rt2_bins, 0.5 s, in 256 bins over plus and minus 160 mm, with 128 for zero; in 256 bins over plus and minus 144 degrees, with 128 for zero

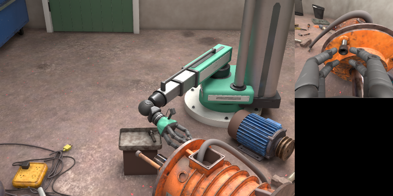R 268 747 276, -70 66 -27, 59 75 29, 30, tips 18 -23 147, 18 22 147, -18 20 146, -18 -20 146. Camera 349 1907 1184, 6 -86 -51, -100 -6 -1

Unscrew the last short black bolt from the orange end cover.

0 119 119 129 92 151 107 198 128 129 128 128 128 128 128 128 128 128 128 128
